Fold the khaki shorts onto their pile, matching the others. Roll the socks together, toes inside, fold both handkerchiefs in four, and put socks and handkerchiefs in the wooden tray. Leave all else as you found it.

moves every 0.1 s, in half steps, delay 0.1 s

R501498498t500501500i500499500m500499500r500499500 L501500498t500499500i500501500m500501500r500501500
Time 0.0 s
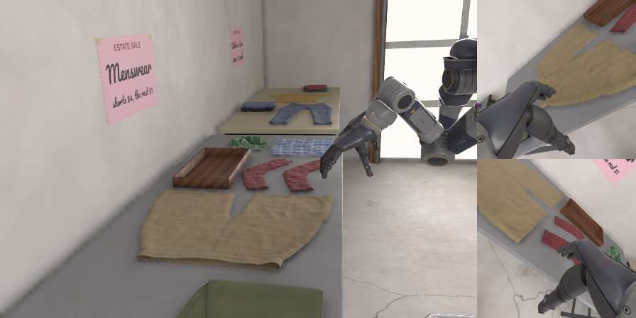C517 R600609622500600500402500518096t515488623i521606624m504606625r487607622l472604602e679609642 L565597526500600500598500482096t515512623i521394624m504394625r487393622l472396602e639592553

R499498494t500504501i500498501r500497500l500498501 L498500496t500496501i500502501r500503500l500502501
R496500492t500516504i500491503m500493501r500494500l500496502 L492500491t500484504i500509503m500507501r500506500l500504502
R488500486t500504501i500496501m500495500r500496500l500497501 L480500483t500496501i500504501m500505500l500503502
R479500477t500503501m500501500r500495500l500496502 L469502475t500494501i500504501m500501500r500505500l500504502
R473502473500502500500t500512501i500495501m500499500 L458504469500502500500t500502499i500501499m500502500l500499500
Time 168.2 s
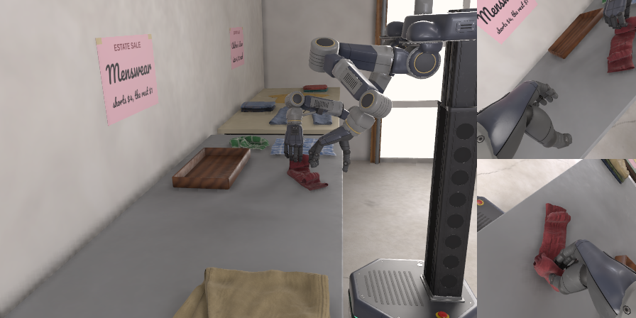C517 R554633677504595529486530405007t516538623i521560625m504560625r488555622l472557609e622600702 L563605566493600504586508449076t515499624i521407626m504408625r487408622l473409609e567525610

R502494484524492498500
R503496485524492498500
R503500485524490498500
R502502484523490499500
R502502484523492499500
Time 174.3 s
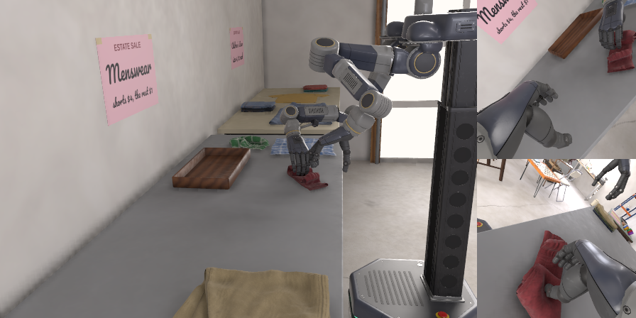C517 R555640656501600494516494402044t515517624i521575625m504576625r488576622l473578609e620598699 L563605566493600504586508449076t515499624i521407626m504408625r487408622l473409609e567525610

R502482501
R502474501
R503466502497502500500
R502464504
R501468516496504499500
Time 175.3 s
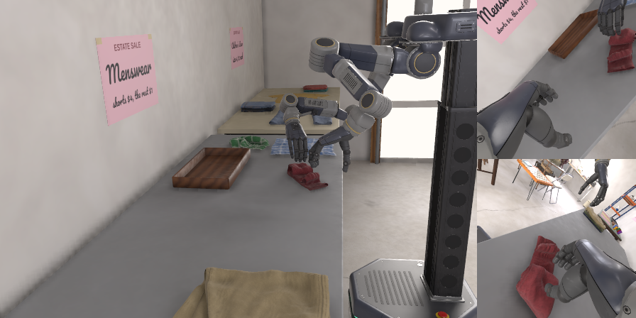C517 R554628663501599488511488401043t515518624i521576625m504576625r488576622l473578609e620598701 L563605566493600504586508449076t515499624i521407626m504408625r487408622l473409609e567525610

R499506534498504499500
R499508529498504499500
R499506519
R502504511
R502502507
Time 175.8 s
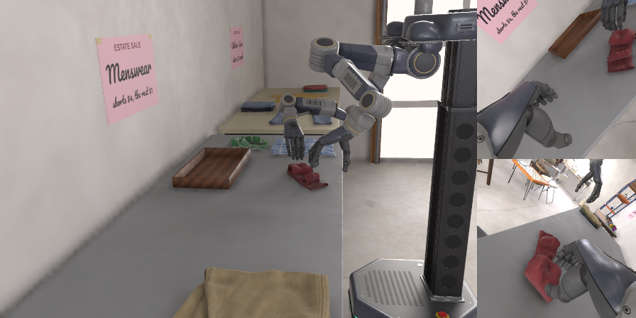C517 R553629671502599486508486401043t515518624i521576625m504576625r488576622l473578609e620599704 L563605566493600504586508449076t515499624i521407626m504408625r487408622l473409609e567525610

hold
hold
R504508501496510502500t500499500i500501500m500501500r500502500l500502500
R506518502492520501500t500498500i500502500m500502500
R509522502493522500500i500502500r500502500l500502500
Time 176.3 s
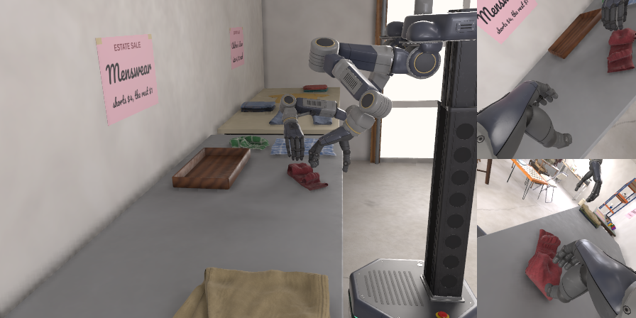C517 R553630671501599485505485401043t515518624i521576625m504576625r488576622l473579609e622599704 L563605566493600504586508449076t515499624i521407626m504408625r487408622l473409609e567525610

R507520500494520501500t500498500i500502500m500502500
R507520500494514501500r500501500
R504520501497508500500
R502520501
R502518501
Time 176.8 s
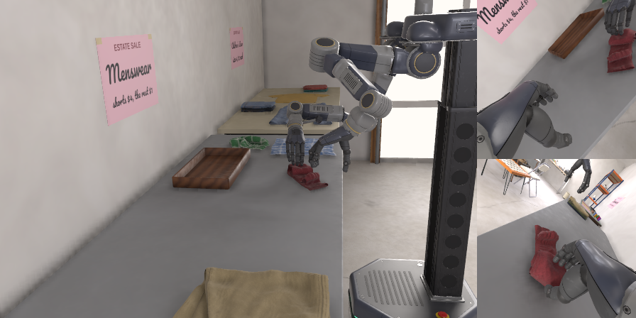C517 R555636671498598480489480403048t515515624i521578625m504578625r487578622l473580609e630603703 L563605566493600504586508449076t515499624i521407626m504408625r487408622l473409609e567525610

R502518501499500502500
R503518500
R503518500
R502516501t500501500r500498500l500498500
R503510500498500499500t500505500i500497500m501498500r500494500l500495500
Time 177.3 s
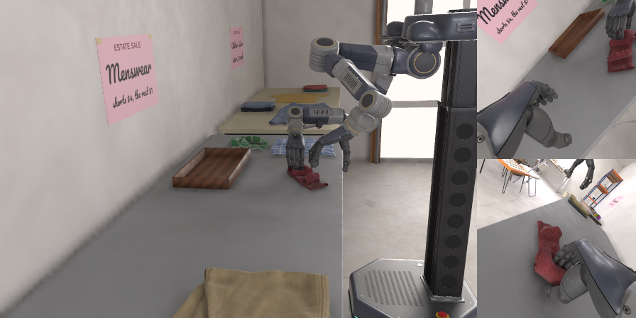C517 R554642671497598479489479403048t515515624i521578625m503579625r487579622l473580609e631603703 L563605566493600504586508449076t515499624i521407626m504408625r487408622l473409609e567525610

Rt500503500m501497500r500497500l500497500
R501504498497500500500t500503500i500498500m500499500r500496500l500497500
R502504497t501507499i500496500m500497500r500497500l500497500
R502502497497500500500t501500500i500499500m500500501
R502502497t500504500i500497500m500499500r500498500l500497500
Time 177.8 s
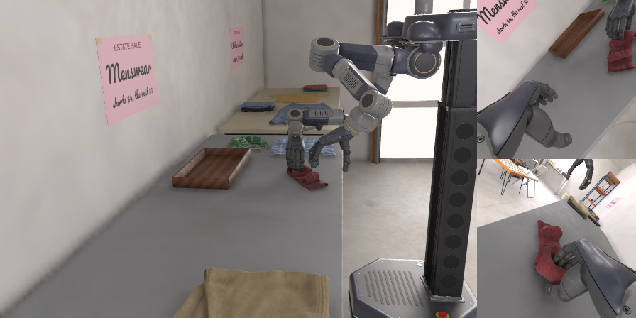C517 R554643670497597477489477403039t515522624i521575625m504576625r488572622l473575609e631603703 L563605566493600504586508449076t515499624i521407626m504408625r487408622l473409609e567525610

R502502497498500499500t499500500i500497500m500497500l500499500
R502502497498500499500t500501500i500498500m500499500r500498500l500498500
R502502497t500506499i500496499m500498500r500498500l500498500
R502502497497500500500t501511498i500494499m500497500r500498500
R502502497t501511498i499494499l500498500
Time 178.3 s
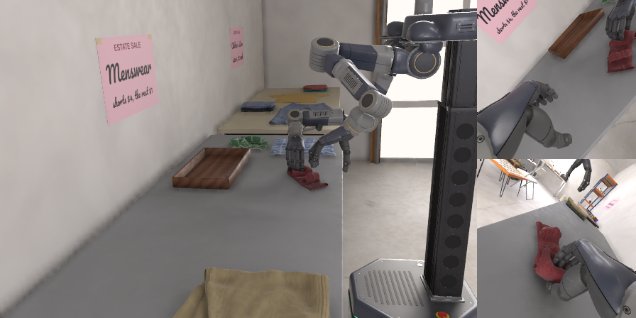C517 R554642669497597475489475404034t515524624i521572625m504573625r488570622l473572609e630603703 L563605566493600504586508449076t515499624i521407626m504408625r487408622l473409609e567525610

R502502497t501509498i499494499m500497500r500498500l500498500
R502502497497500500500i500494499m500497500r500497500l500497500
R502500497t500504499m500497500r500497500l500497500
R502500497t500503500
R502502497498500499500t500503500i500496500m500498500r500498500l500498500
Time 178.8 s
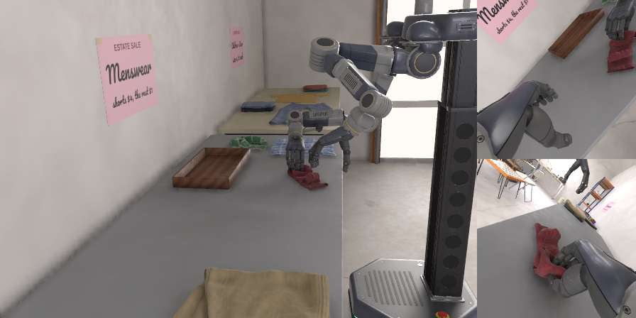C517 R554642668497596472489472405018t516535622i521567624m504569624r488566622l473568609e631604703 L563605566493600504586508449076t515499624i521407626m504408625r487408622l473409609e567525610

R502502497497500500500t500504500i500496500m500498500r500498500l500498500
R502500497t500504499i500495499m500498500r500498500l500498500
R504500495t500505499m500497500r500497500l500497500
R504500495498500499500i499495499m500497500
R501500496497500500500
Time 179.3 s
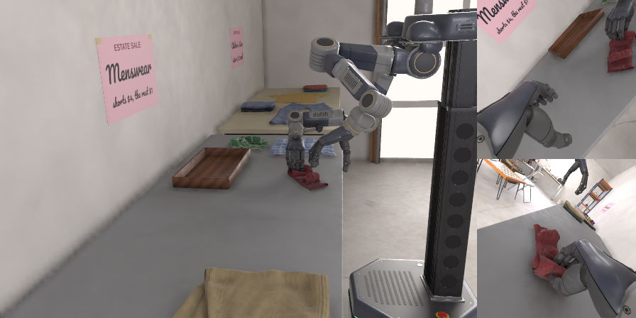C517 R554642667496596471489471405013t516537622i521564624m504566624r488563622l473565609e631604703 L563605566493600504586508449076t515499624i521407626m504408625r487408622l473409609e567525610

R501500496t500505499m500498500r500499500l500499500
R502500497497500500500i500495499r500498500l500499500
R504500495m500497499l500498500
Rt501506498i500495499
R502500497i500495499r500499500
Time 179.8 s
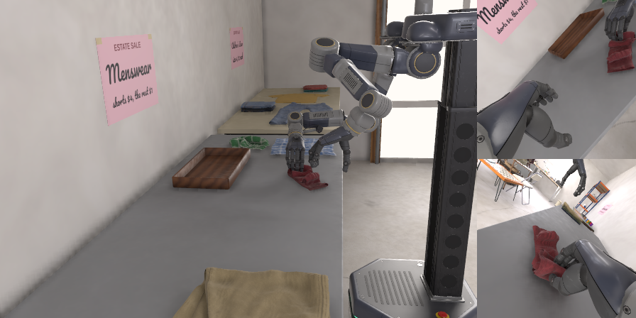C517 R554642666496595468489468406011t515537623i521562625m504564624r488560622l473562609e631604703 L563605566493600504586508449076t515499624i521407626m504408625r487408622l473409609e567525610

R502500497498498499500
hold
R503500500500500500500
hold
hold
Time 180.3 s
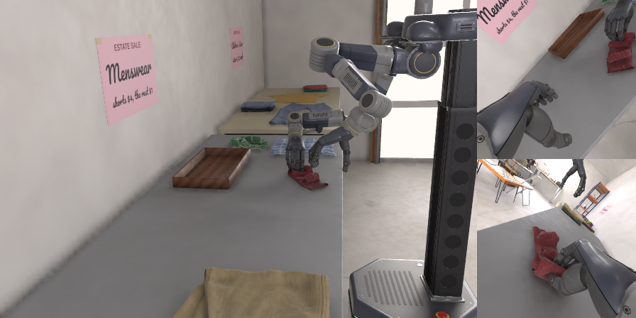C517 R554642666496595468489468406010t516538622i521562625m504564624r488560622l473561609e631603703 L563605566493600504586508449076t515499624i521407626m504408625r487408622l473409609e567525610

Rl500499500
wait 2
R501494498507498500500
R500488497516496499500
R501484496518494499500r500499500
R501482496518494499500m500498500
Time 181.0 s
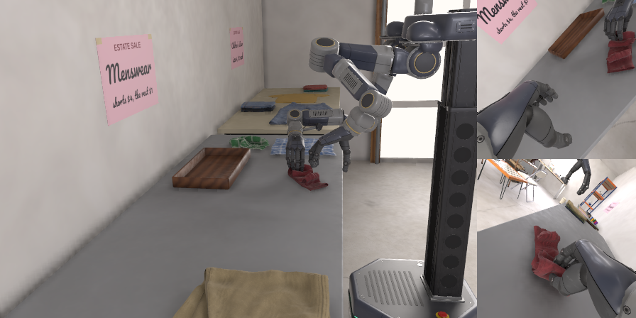C517 R554640665498597475491475404010t516538622i521562625m504563624r488559622l473561609e630603703 L563605566493600504586508449076t515499624i521407626m504408625r487408622l473409609e567525610

R501484496518496499500i500495499
R502484494518494499500
R502484494518494499500t500506498m500498499
R502486494520494500500t500507498i500495498
R504488495520494500500r500499500
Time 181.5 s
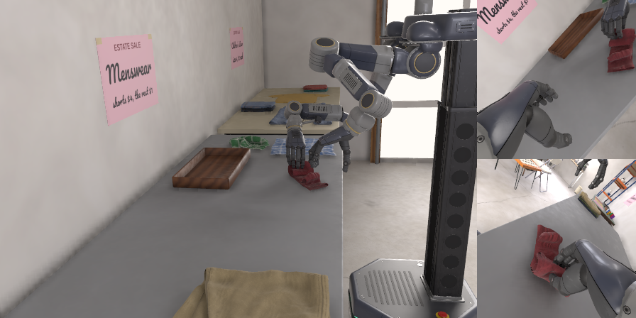C517 R554636664500600495497495400009t516538622i521561625m504562624r488559622l473561609e625601701 L563605566493600504586508449076t515499624i521407626m504408625r487408622l473409609e567525610

R502486494520494500500
R503488492520494500500
R504488491520494500500i499495499
R504488488522494501500
R505488486522494501500l500499500
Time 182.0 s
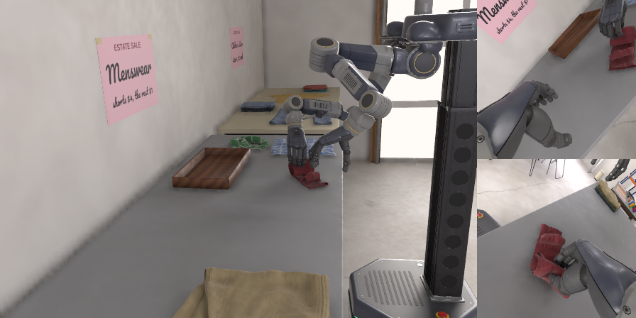C517 R554633663500599513502513401009t516538623i521561625m504562624r488558622l473561609e622599700 L563605566493600504586508449076t515499624i521407626m504408625r487408622l473409609e567525610

R505488486522492501500m500498500
R505490486522492501500
R505492486523494502500
R506492485523494502500t501508498m501498500
R506494485523492502500r500499500
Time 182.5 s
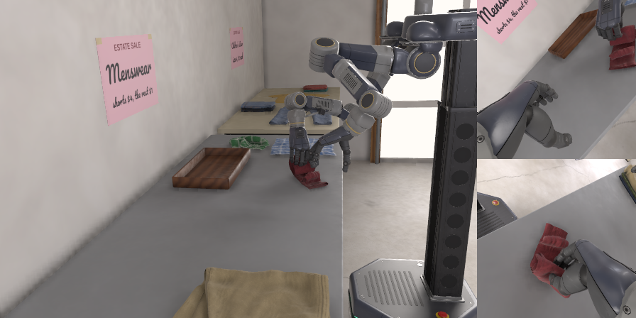C517 R555631659497594535508535407008t515538623i521561625m504562624r488558622l473560609e617596697 L563605565493600504586508449076t515499624i521407626m504408625r487408622l473409609e567525610

R508498486522492504500i500494499l500499500
R509498484522494504500m500497499
R509500484523494502500t500509497r500499500l500499500
R506502485524492505500i500493498m500497499r500498500l500499500
R507504483524492505500
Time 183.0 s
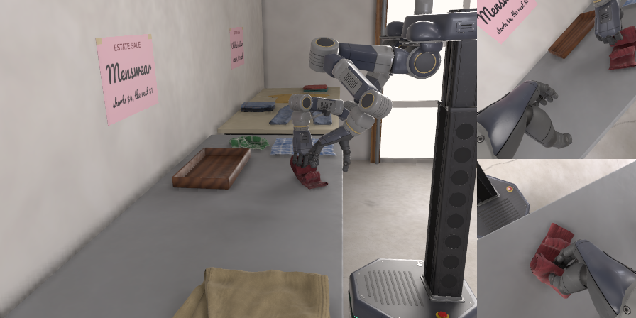C517 R556630655492584554513555417008t516538623i521560625m504561624r488557622l473559609e613593692 L563605565493600504586508449076t515499624i521407626m504408625r487408622l473409609e567525610

R507504483524492505500
R507504483524492505500l500499500
R509506484522494504500
R508506486521494505500
R507506488519494504500
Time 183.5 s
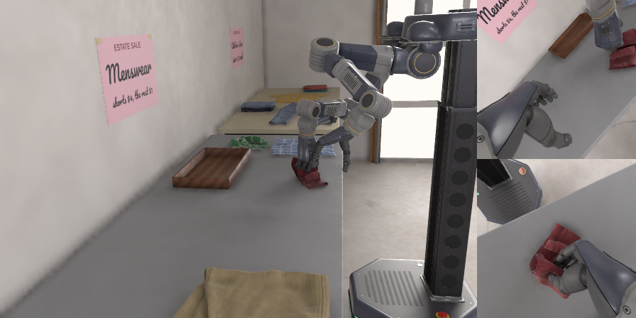C517 R558632651483567572515574435007t516538623i521560625m504560624r488556622l473557609e610589685 L563605565493600504586508449076t515499624i521407626m504408625r487408622l473409609e567525611

R507504488516494505500m500497500
R508506489515494503500
R506506492514496505500t501510497
R506504492514496505500m500497499
R506506492512496504500t501511497i499493498r500499500
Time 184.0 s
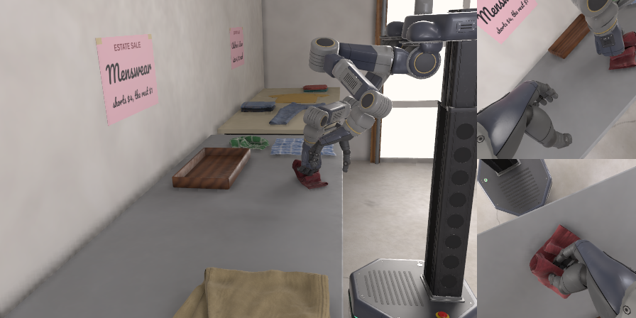C517 R558633648478556580515583446007t516538624i521560625m504560625r488556622l473557609e610587680 L563605565493600504586508449076t515499624i521407626m504408625r487408622l473409609e567525611

R505506494512496504500l500499500
R505506494510496503500
R505506494509496504500i500492498m500497499r500499499
R505506494509498504500t500512496l500499500
R505506496508498503500m500496499r500499500
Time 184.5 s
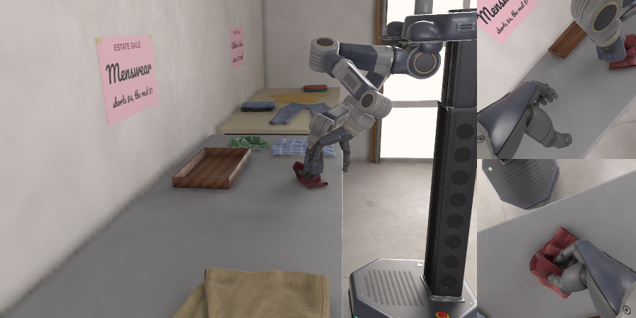C517 R559634646473546585514589456007t516538624i521559626m504559625r488554622l473556609e610584675 L563605565493600504586508449076t515499624i521407626m504408625r487408622l473409609e567525611

R504506498506498502500r500499500
hold
Rr500499500l500499500
hold
hold
hold
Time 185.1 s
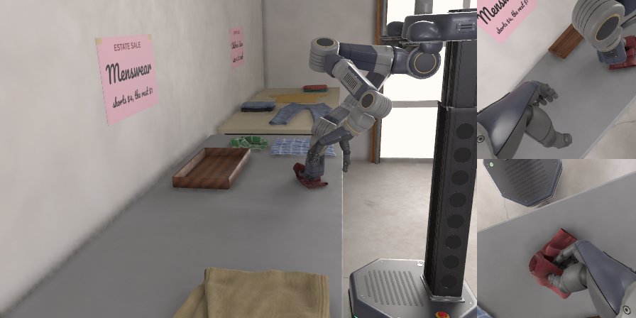C517 R559635645472542586513591460006t516537624i521559626m504558625r487553622l473555609e610583673 L563605565493600504586508449076t515499624i521407626m504408625r487408622l473409609e567525611

hold
hold
Rt501513496
hold
Ri499492498r500499500
Ri499491497
Rm500496499
Rl500499500
Rt501514495
Rr500499500
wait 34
R504498501490500497500t500512496i500492498r500500499l499501500
R504498498480500493500t500505498i500497499m501499499r500504500l499505500
R503498500476500492500t499498500i500501500m501502500r500508500l500506500
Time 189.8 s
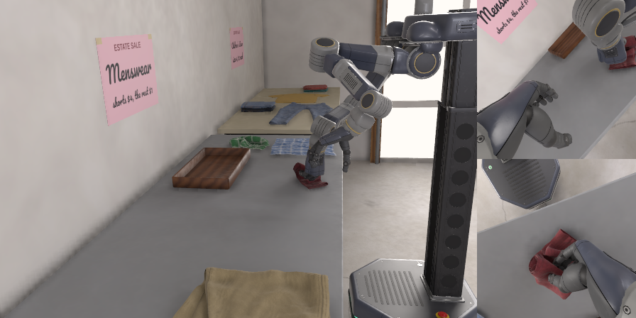C517 R560636645473548584515588455006t516537625i521559626m503558625r487552622l472554609e610584674 L563605565493600504586508449076t515499624i521407626m504408625r487408622l473409609e567525611

R504498498476500492500t499496500i500502499m500503500r500508500l500507500
R504498498476500492500t499494500i500503499m500504500r500507500l500507500
R502498497476500492500
R502498497478500493500t500495499i500504500m500503500r500504500l500505500
R504498498478500493500t500497500m500503500r500503500l500504500
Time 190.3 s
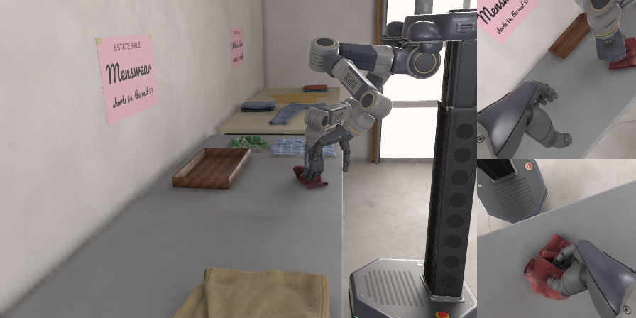C517 R560636643477567570521574436017t515530625i521562625m504563625r487563622l472564609e611588681 L563605565493600504586508449076t515499624i521407626m504408625r487408622l473409609e567525611

R504498498476500492500t500497500i500503500m500503500r500503500l500504500
R504496498474500491500t500497500i500504500m500504500r500504500l500504500
R504498498474500491500
R504498498476500492500t500497500i500503500m500503500r500504500l500503500
R503498500476500492500i500502500m500503500l500503500
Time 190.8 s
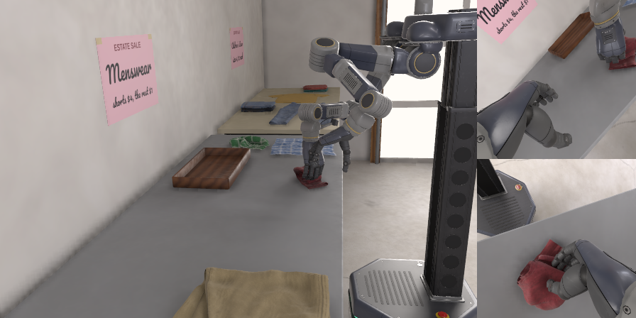C517 R561636642483584552526555421027t515526624i521568625m504568625r487568622l472570609e614592686 L563605565493600504586508449076t515499624i521407626m504408625r487408622l473409609e567525611

R501498498478500493500t500497500i500503500m500503500r500503500l500503500
R503498500479500492500
R503500500480500493500t501497500i500502500m500502500r500502500l500502500
R503500500482500494500
R502500501482500494500i500502500m500502500r500502500l500502500
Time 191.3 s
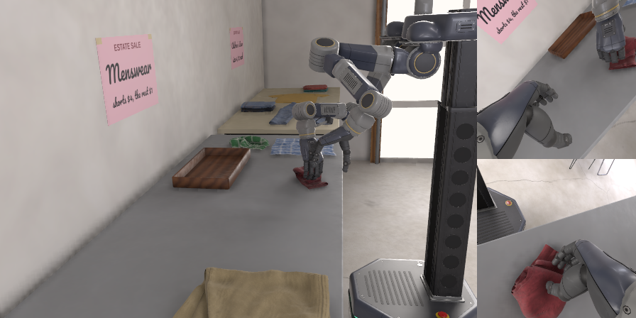C517 R561637640489594533530535411035t515522624i521572625m504572625r487572622l472574609e616594689 L563605565493600504586508449076t515499624i521407626m504408625r487408622l473409609e567525610

R502500501482500494500t500499500i500501500m500501500l500501500
R504502501482500494500t500499500i500501500m500501500l500501500
R503502502484500495500i500501500
R502500501485500497500t500498500m500501500r500501500l500501500
R502500501484500495500t500499500i500501500l500501500
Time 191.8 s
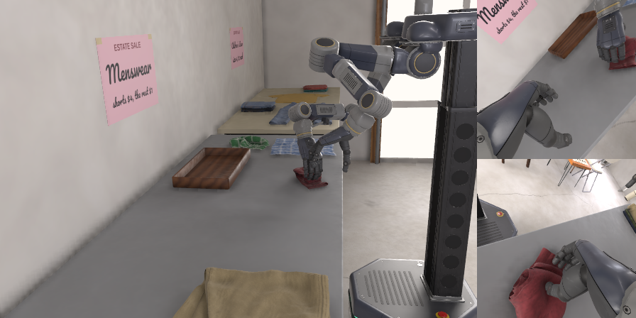C517 R561637639494598517531518407038t515520624i521573625m504573625r487574622l472576609e617596691 L563605565493600504586508449076t515499624i521407626m504408625r487408622l473409609e567525610

R502502501485500494500t500499500i500501500m500501500r500501500l500502500
R502502501486500495500t500499500m500501500l500501500
R502500501485500497500i500501500m500501500r500501500l500501500
R502502504486500495500t500499500
R502502504486500495500t500499500i500501500m500501500r500501500l500501500
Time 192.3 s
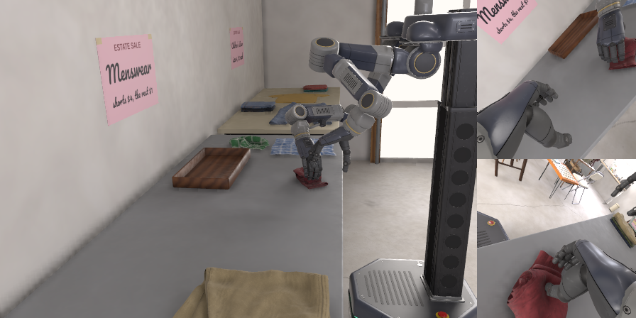C517 R562638639499600503532503405041t515519624i521575625m504575626r487575622l472577609e618597693 L563605565493600504586508449076t515499624i521407626m504408625r487408622l473409609e567525610

R503500502488500496500t500499500
R502502501488500496500t500499500
hold
hold
hold
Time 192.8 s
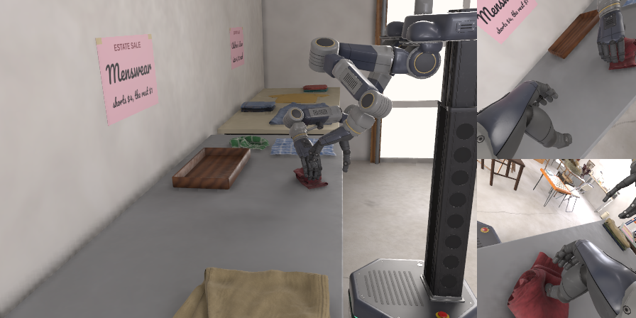C517 R562639639502600494532493405043t515518624i521575625m504576626r487576622l473578609e619597694 L563605565493600504586508449076t515499624i521407626m504408625r487408622l473409609e567525610

R503498502
hold
Rt501498501i500502500m500502500r500502500l500502500
R502496501t501496501i500503500m500503500r500503500l500503500
R502492501i500501500m500501500r500502500l500501500
R502484501t500495500i500503500m500503500r500503500l500503500
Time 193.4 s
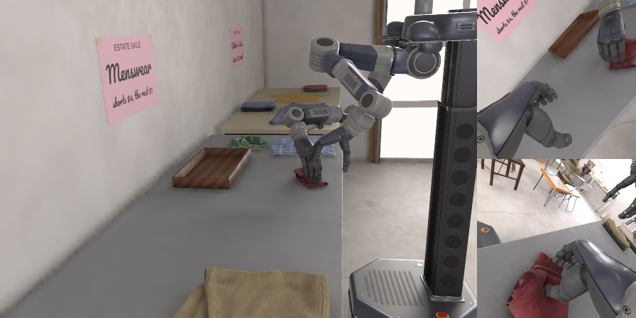C517 R562638639502600494532493405046t515516625i521577625m504577626r487578622l473580609e619597694 L563605565493600504586508449076t515499624i521407626m504408625r487408622l473409609e567525610

R503476502t500495499
R502468501t500497499
R502462501t500501500
R500462510496502499500t500502500
R497466520492504497500
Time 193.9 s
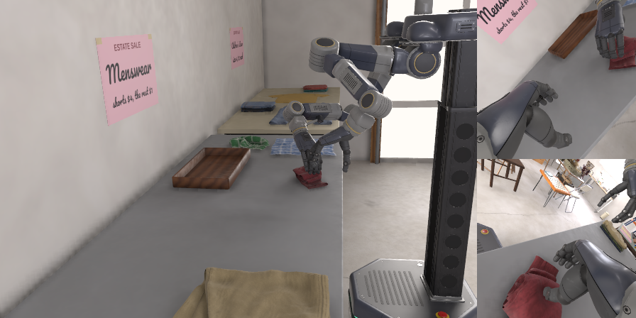C517 R562631639502600494532493405054t515511624i521580625m504580626r487580622l473583609e618596693 L563605565493600504586508449076t515499624i521407626m504408625r487408622l473409609e567525610

R494474528492504497500
R492480534492504497500
R491490536494504498500
R492498538496504499500
R492504534496504499500
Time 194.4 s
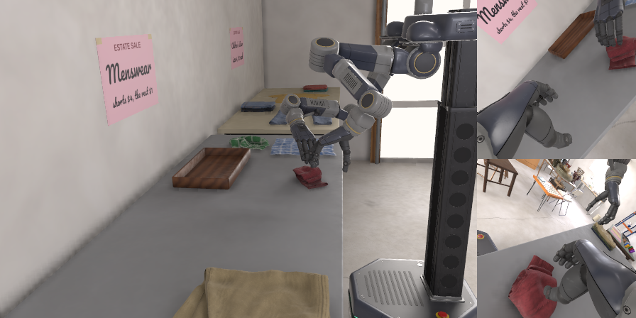C517 R559625646504599487528486405052t515513624i521580625m504580626r487580622l473583609e617596696 L563605566493600504586508449076t515499624i521407626m504408625r487408622l473409609e567525610

R493506530496504499500
R496508522
R499506514498502499500
R501502508
hold
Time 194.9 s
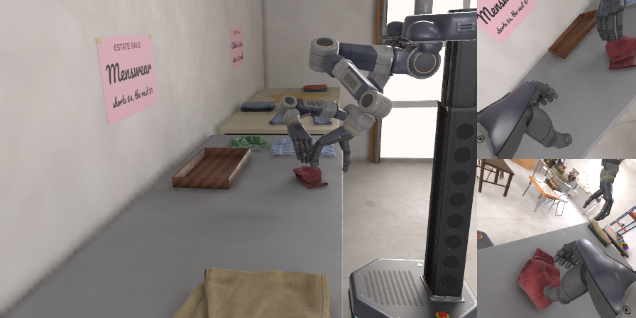C517 R558627653505598483524483405052t515513624i521580625m504580626r487580622l473583609e618597699 L563605566493600504586508449076t515499624i521407626m504408625r487408622l473409609e567525610

hold
R504508508499508502500t500499500i500502500m500502500r500502500l500502500
R508518513497516500500t500496500i500504500m500504500r500504500l500504500
R509522514496518499500i500505500m500504500r500505500l500503500
R508520513496516499500l500503500
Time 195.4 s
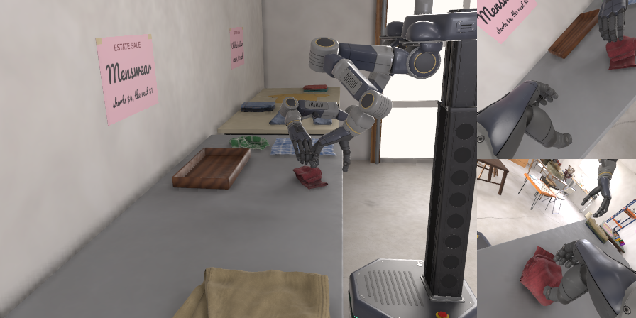C517 R558629655504598482519482403055t515512624i521582625m504582626r487582622l472585609e621599700 L563605565493600504586508449076t515499624i521407626m504408625r487408622l473409609e567525610

R504520511497512500500t500497500i500502500m500502500
R505522506t500498500
R503522502500502500500
R502522501500502500500
R502524501
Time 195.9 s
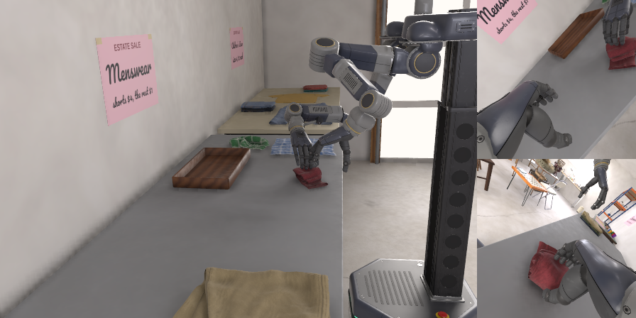C517 R559636657502598480509480403063t515508624i521585625m504585626r487586622l472588609e626602700 L563605566493600504586508449076t515499624i521407626m504408625r487408622l473409609e567525610

R503524502
R503524502
R503522500t500501500i500499500r500497500l500496500
R503514500499500502500t500506500i500497500m500498500r500494500l500494500
R502504497497500500500t500504500m500496500r500497500l500498500
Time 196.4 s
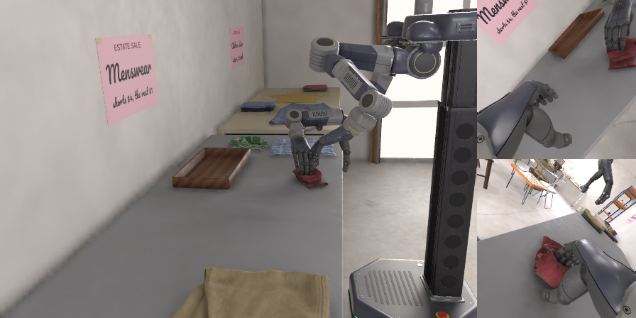C517 R559642657502598479509479403062t515508624i521585625m504586626r487584622l473585610e627602701 L563605566493600504586508449076t515499624i521407626m504408625r487408622l473409609e567525610

R502500497t500503500m500498500r500496500l500497500
R502500497497500500500t500507500i500495500m500497500r500497500l500497500
R502500497t500501500i500499500m500499500r500497500
R502500497498500499500t500505500i500497500m500498500r500497500l500497500
R502500497498500499500t499500500i500497500m500496500r500499500l500500499
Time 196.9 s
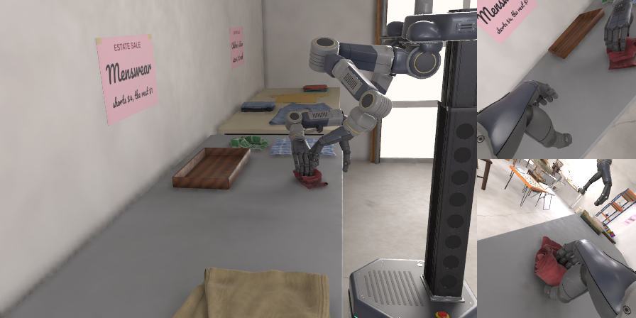C517 R559642656502597477509477403052t515515624i521582625m504582625r487579622l473580609e627602700 L563605566493600504586508449076t515499624i521407626m504408625r487408622l473409609e567525610

R502500497497500500500t500503500i500498500m500499500r500498500l500498500
R502500497497500500500t500508499i500495500m500498500r500497500l500498500
R502500497497500500500t501514498i500493499m500496499l500497500
R502500497497500500500t501512498i500493499r500497500l500497500
R502500497t501509498i499493499m500495499r500496500l500496500
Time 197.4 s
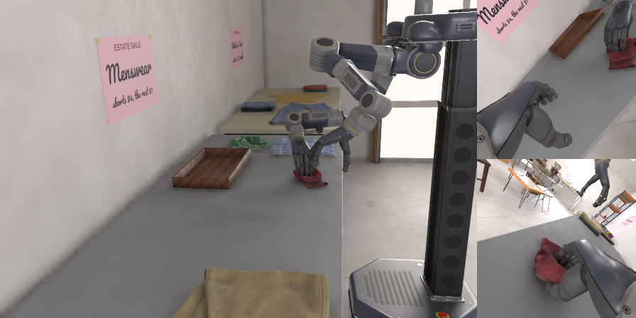C517 R559642654502597474509474404039t515523624i521577625m504578625r487575622l473577609e627602700 L563605566493600504586508449076t515499624i521407626m504408625r487408622l473409609e567525610

R502500497497500500500t500506499i499494500m500496500r500496500l500496500
R502498497496500499500i500494500m500496500r500497500
R502500497t500504499m500496500r500497500l500497500
R502500497498500499500t500505499i500495499r500497500l500497500
R502500497497500500500i500495499m500497500r500497500l500497500
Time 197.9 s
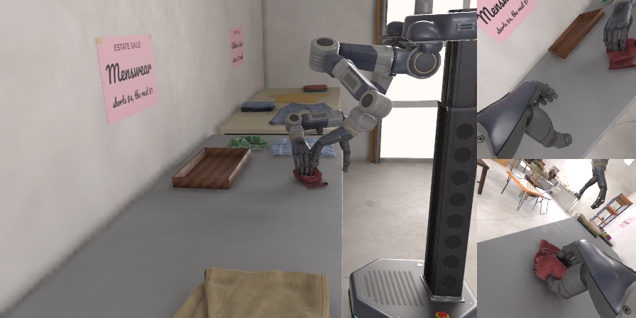C517 R559642653503596471509471405024t516532622i521570625m504572624r487570622l473572609e627602700 L563605566493600504586508449076t515499624i521407626m504408625r487408622l473409609e567525610

R502500497497500500500m500497500
R502500497497500500500t500504500i500496500r500498500l500498500
R502498497497500500500i500496500m500498500r500498500l500498500
R502500497497500500500t500504499i500495499m500497500r500497500l500498500
R502500497497500500500t500505499i500495499l500497500
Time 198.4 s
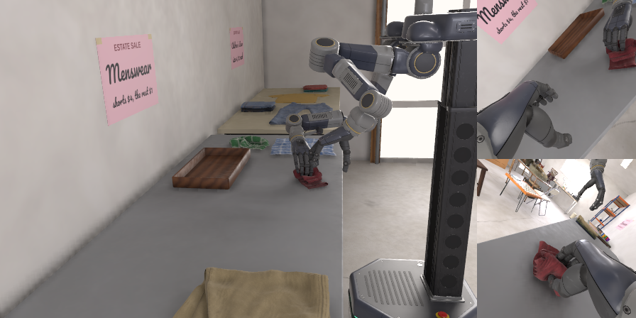C517 R559642652503595469509469405019t516535622i521567625m504569624r487567622l473568609e627602700 L563605566493600504586508449076t515499624i521407626m504408625r487408622l473409609e567525610

Rm500497500r500497499
R502500497497500500500t500505499
R502500497496500499500t500506498i500495499m500497499l500499500
R502498497r500498500l500499500
R502498497497500500500
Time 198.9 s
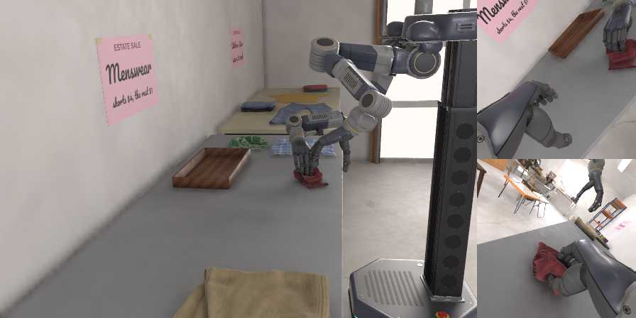C517 R559642651503594466509466406015t516536622i521566625m504567625r487564621l473565609e627602700 L563605566493600504586508449076t515499624i521407626m504408625r487408622l473409609e567525610

R502498497497500500500t500505499l500499500
R502498497497500500500
R502498497497500500500i499495499
R502500497t500506498
R502498497498500499500m501498500l500499500
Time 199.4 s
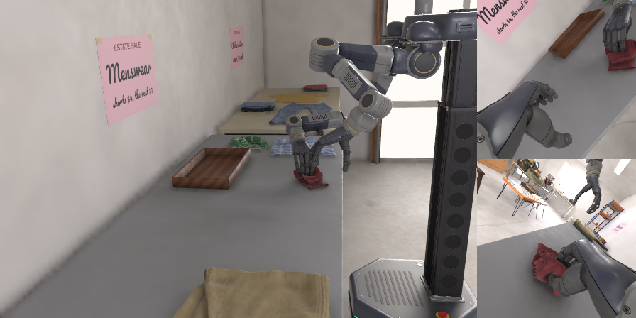C517 R560641650503593464509464407014t516536623i521565625m504566624r487563622l473564609e627602699 L563605566493600504586508449076t515499624i521407626m504408625r487408622l473409609e567525610

Ri500495499
R502500501497500500500
R502500501m500498500r500498500
R502500501500500500500
Ri500494499
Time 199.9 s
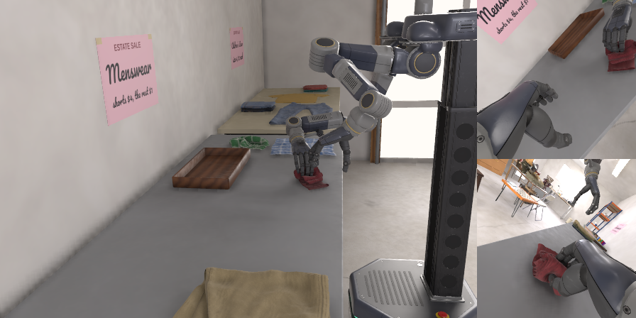C517 R560641649503593463508463408014t516537622i521565625m504565625r487562622l473563609e627602699 L563605566493600504586508449076t515499624i521407626m504408625r487408622l473409609e567525610

Rt500506498m500498499
R503496500503500500500
R503490500509500502500t500507498m500497499l500499500
R502486497516500502500
R502484497518498503500
R502482497518498503500r501498500
